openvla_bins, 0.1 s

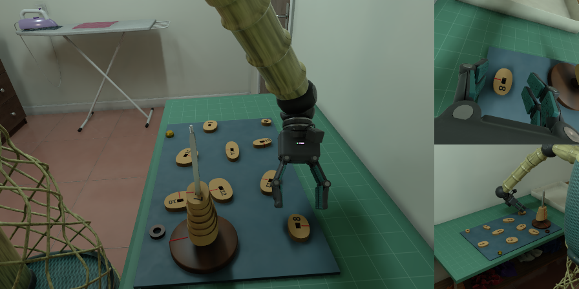R 170 119 591, -3 98 -21, -100 -1 10, 73. Camera 498, -5 -84 -54

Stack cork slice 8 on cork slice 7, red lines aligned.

129 136 126 128 126 127 166
